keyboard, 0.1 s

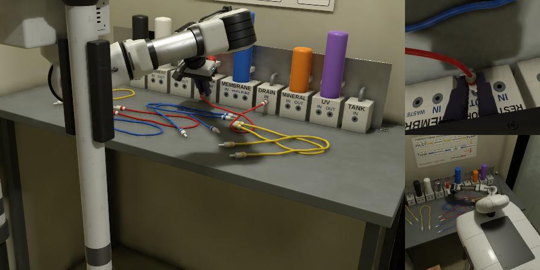R 23 431 1526, 26 87 42, -86 1 51, 12. Base. Camera 479, 1 36 93, 100 -4 0

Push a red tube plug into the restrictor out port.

> d2 w4 x12
